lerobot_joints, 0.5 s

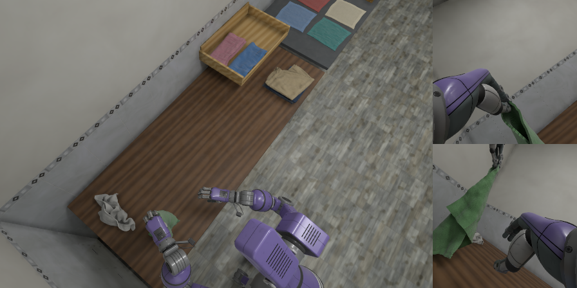R joints 41 27 -16 133 27 -52 16, 520 -69 224, 57 40 -71, 66 29 69, 54, tips 15 12 124, 21 82 125, 4 82 125, -13 82 121. L joints 93 24 -13 114 32 -86 18, 603 151 492, 69 -18 -70, -68 18 -71, 0, tips 13 -39 125, 22 -49 125, 6 -50 126, -12 -46 122. Torso joints 417. Base. Camera 312 140 1583, 24 -33 -91, -79 -62 2
{"right_j1.pos": 40.9, "right_j2.pos": 26.9, "right_j3.pos": -15.9, "right_j4.pos": 133.1, "right_j5.pos": 27.2, "right_j6.pos": -51.8, "right_j7.pos": 16.3, "right_grip.pos": 56, "right_thumb_x.pos": 14.9, "right_thumb_y.pos": 12.4, "right_thumb_z.pos": 124.1, "right_index_x.pos": 20.9, "right_index_y.pos": 81.5, "right_index_z.pos": 125.5, "right_middle_x.pos": 4.2, "right_middle_y.pos": 81.7, "right_middle_z.pos": 125.2, "right_ring_x.pos": -12.9, "right_ring_y.pos": 82.0, "right_ring_z.pos": 121.4, "left_j1.pos": 92.9, "left_j2.pos": 24.1, "left_j3.pos": -13.2, "left_j4.pos": 113.5, "left_j5.pos": 32.5, "left_j6.pos": -85.7, "left_j7.pos": 18.3, "left_grip.pos": 0, "left_thumb_x.pos": 13.3, "left_thumb_y.pos": -38.5, "left_thumb_z.pos": 125.4, "left_index_x.pos": 21.6, "left_index_y.pos": -48.8, "left_index_z.pos": 125.2, "left_middle_x.pos": 6.3, "left_middle_y.pos": -49.7, "left_middle_z.pos": 125.9, "left_ring_x.pos": -12.4, "left_ring_y.pos": -46.4, "left_ring_z.pos": 122.0, "t1.pos": 417.4, "forward.pos": 0.0, "left.pos": 0.0, "turn_left.pos": 0.0}

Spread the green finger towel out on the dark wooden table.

{"right_j1.pos": 35.0, "right_j2.pos": 14.4, "right_j3.pos": -12.9, "right_j4.pos": 134.5, "right_j5.pos": 16.5, "right_j6.pos": -51.7, "right_j7.pos": 25.1, "right_grip.pos": 58, "right_thumb_x.pos": 15.0, "right_thumb_y.pos": 11.7, "right_thumb_z.pos": 124.1, "right_index_x.pos": 20.9, "right_index_y.pos": 82.1, "right_index_z.pos": 125.5, "right_middle_x.pos": 4.3, "right_middle_y.pos": 82.3, "right_middle_z.pos": 125.2, "right_ring_x.pos": -12.9, "right_ring_y.pos": 82.5, "right_ring_z.pos": 121.4, "left_j1.pos": 95.0, "left_j2.pos": 20.2, "left_j3.pos": -19.8, "left_j4.pos": 113.2, "left_j5.pos": 20.2, "left_j6.pos": -87.8, "left_j7.pos": 24.2, "left_grip.pos": 0, "left_thumb_x.pos": 19.0, "left_thumb_y.pos": -74.1, "left_thumb_z.pos": 108.2, "left_index_x.pos": 19.2, "left_index_y.pos": -30.5, "left_index_z.pos": 116.3, "left_middle_x.pos": 5.2, "left_middle_y.pos": -38.5, "left_middle_z.pos": 119.8, "left_ring_x.pos": -12.4, "left_ring_y.pos": -47.3, "left_ring_z.pos": 122.0, "t1.pos": 417.4, "forward.pos": 0.2, "left.pos": 0.0, "turn_left.pos": 0.0}
